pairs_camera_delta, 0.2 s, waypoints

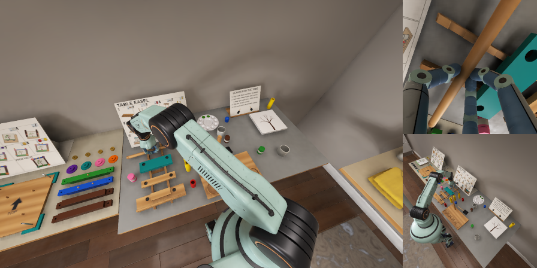R -301 106 839, 1 60 80, 33 75 -57, 10, tips 0 -24 147, 6 5 146, -5 5 147. Base. Head -17 53. Camera 1562, 0 -61 -79

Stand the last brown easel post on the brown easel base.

position x=+0 y=-5 z=-7 rotation rx=-0.5 ry=+0.4 rz=+0.2 grip=-9 thumb thumb_x=+0 thumb_y=+15 thumb_z=-6 index index_x=-15 index_y=-10 index_z=-11 middle middle_x=+16 middle_y=-11 middle_z=-11 | base forward=+0 left=+0 turn_left=+0.0 | head pan=+1.0 tilt=+0.0
